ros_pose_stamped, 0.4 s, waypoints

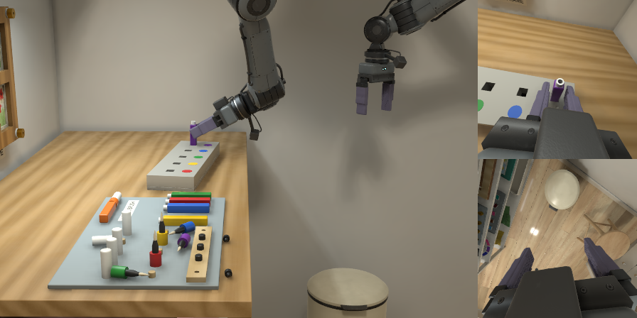R 80 -250 139, 0 0 -100, -17 -99 0, 94. L 444 62 75, 73 48 -49, 55 -84 0, 29. Base. Camera -761 1309 437, 63 -74 -25, -76 -65 0
right_pose: {position: {x: 0.0803, y: -0.2497, z: 0.1395}, orientation: {x: -0.996, y: 0.086, z: -0.001, w: 0.002}}
right_gripper: {position: 0.0940}
left_pose: {position: {x: 0.4442, y: 0.0623, z: 0.0749}, orientation: {x: -0.828, y: -0.247, z: -0.482, w: 0.143}}
left_gripper: {position: 0.0291}
base: {forward: 0.0000, left: 0.0000, turn_left: 0.000}

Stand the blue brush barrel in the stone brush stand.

left_pose: {position: {x: 0.4442, y: 0.0623, z: 0.0854}, orientation: {x: -0.828, y: -0.247, z: -0.482, w: 0.143}}
left_gripper: {position: 0.0290}
